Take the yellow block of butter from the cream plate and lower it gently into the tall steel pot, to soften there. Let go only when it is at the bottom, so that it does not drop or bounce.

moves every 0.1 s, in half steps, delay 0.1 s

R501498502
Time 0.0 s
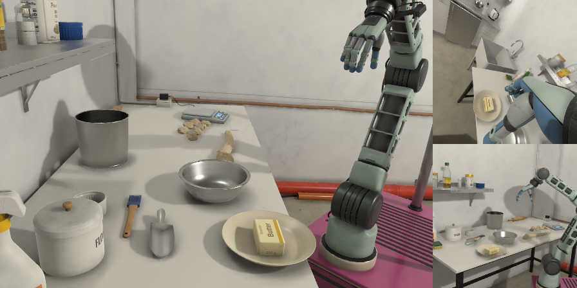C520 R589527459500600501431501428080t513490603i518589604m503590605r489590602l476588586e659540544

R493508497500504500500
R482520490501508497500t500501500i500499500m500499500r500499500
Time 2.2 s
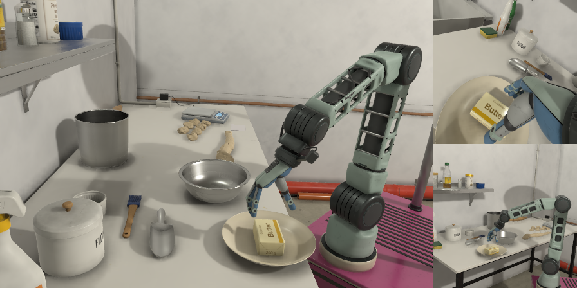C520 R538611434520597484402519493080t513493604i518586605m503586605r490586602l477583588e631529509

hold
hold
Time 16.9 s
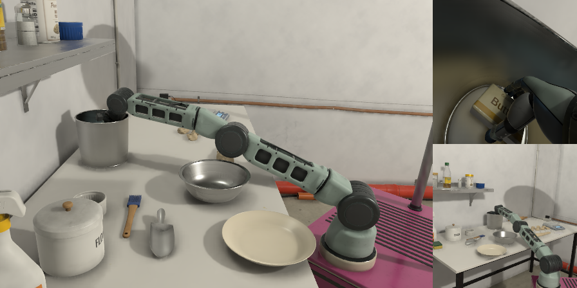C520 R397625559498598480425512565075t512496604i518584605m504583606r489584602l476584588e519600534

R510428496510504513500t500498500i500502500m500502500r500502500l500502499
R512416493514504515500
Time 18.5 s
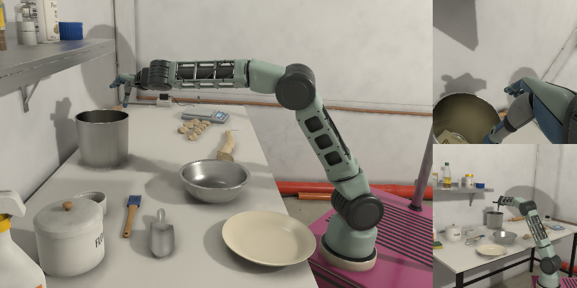C520 R420572553449582527444445562080t512489603i518585605m504590605r489590602l476588586e562547504

R540486492
R521492496
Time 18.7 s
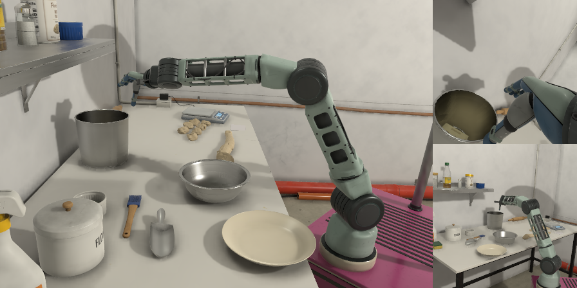C520 R426570552449582527444445562080t512489603i518585605m504590605r489590602l476588586e568543502

hold
hold
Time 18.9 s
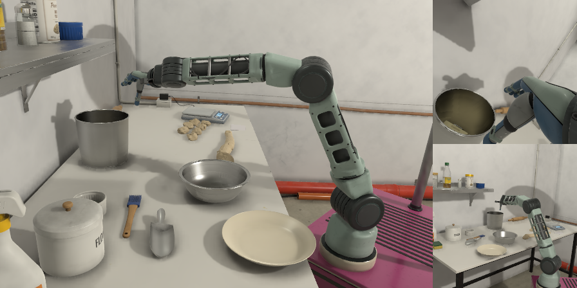C520 R428569552449582527444445562080t512489603i518585605m504590605r489590602l476588586e570542502

hold
hold
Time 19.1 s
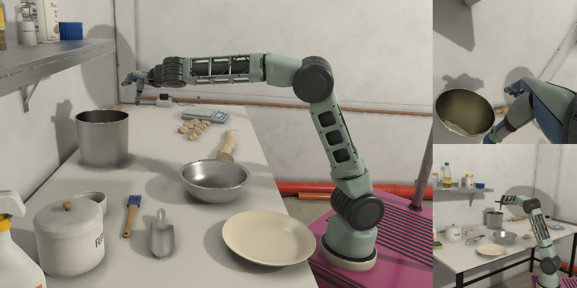C520 R429569551449582527444445562080t512489603i518585605m504590605r489590602l476588586e570542502

hold
hold
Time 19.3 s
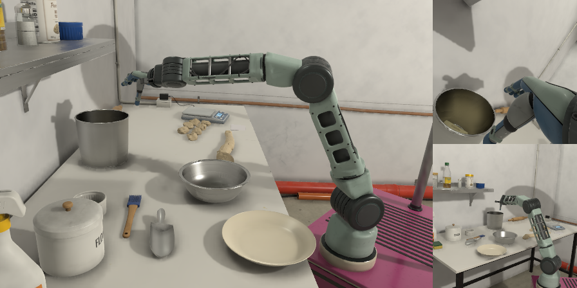C520 R428569551449582527444445562080t512489603i518585605m504590605r489590602l476588586e570542502

hold
hold
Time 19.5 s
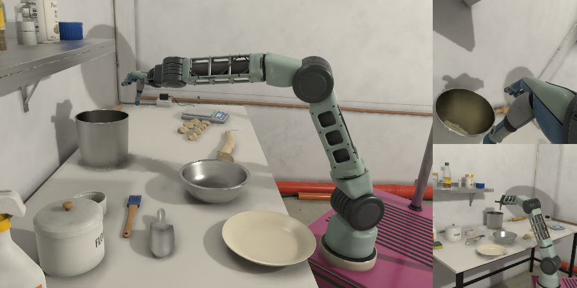C520 R428569551449582527444445562080t512489603i518585605m504590605r489590602l476588586e570542502

hold
hold
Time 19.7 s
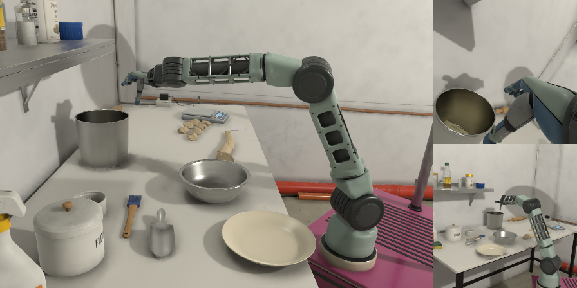C520 R428569551449582527444445562080t512489603i518585605m504590605r489590602l476588586e570542502

done
